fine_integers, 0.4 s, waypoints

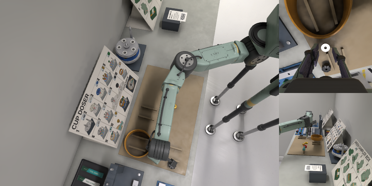R 531 562 49, 0 0 -100, -34 -94 0, 42. Base. Camera 533 627 961, 17 -35 -92, -95 -30 -7
53066,56207,4875,30932,-5440,58,4169,0,0,0

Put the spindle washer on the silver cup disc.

53146,56162,2998,30949,-5441,53,4169,0,-19,1
